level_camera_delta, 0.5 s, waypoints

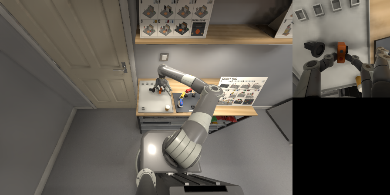R 152 831 637, 5 100 -1, 96 -5 -29, 18, tips 0 -22 175, 30 109 170, 0 19 177, -30 107 171. Base. Camera 900, 0 84 55, 100 0 0

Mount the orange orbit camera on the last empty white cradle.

R500497500500500500486t500516493i500497502m500476489r500490505 B500500500
